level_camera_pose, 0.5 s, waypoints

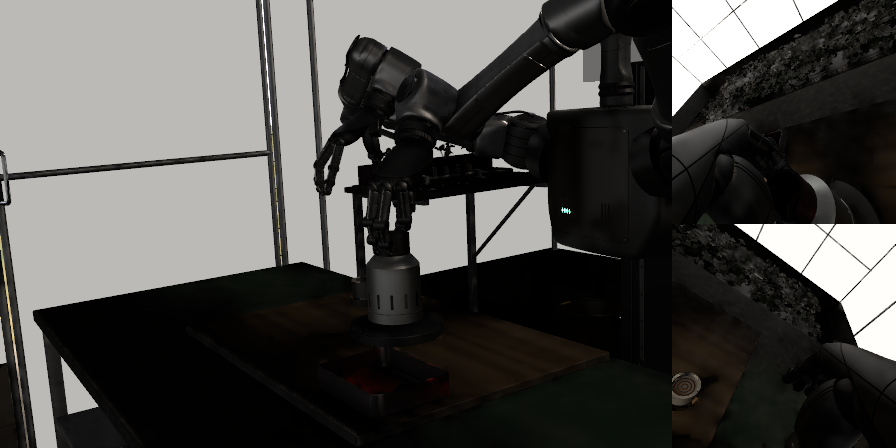R 29 145 1375, 0 100 0, -93 0 -36, 104, tips 9 -10 133, 25 112 135, 7 113 135, -11 113 131. L 71 198 1058, -1 100 1, 48 -1 88, 44, tips 13 -19 134, 26 -79 136, 6 -80 135, -11 -46 60. Camera 351, -1 16 99, 100 6 0
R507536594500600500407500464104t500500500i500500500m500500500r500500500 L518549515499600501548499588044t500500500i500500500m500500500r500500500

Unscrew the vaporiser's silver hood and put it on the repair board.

L518549515500600500455500589029t503460487i497522495m500521493r500501500
